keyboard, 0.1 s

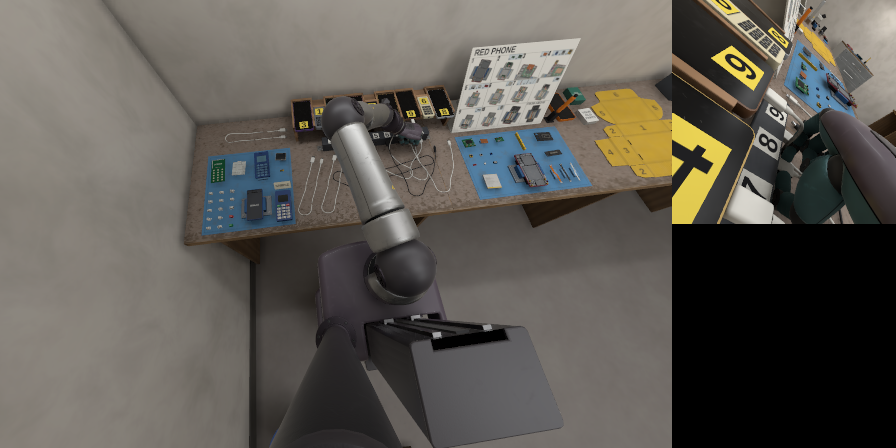R 322 776 673, 24 97 -1, 97 -24 11, 3, tips 16 33 106, 18 58 110, 6 45 63, -10 43 56, -22 42 51. Base. Camera 793, 0 93 36, 100 0 0

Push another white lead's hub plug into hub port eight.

> x3
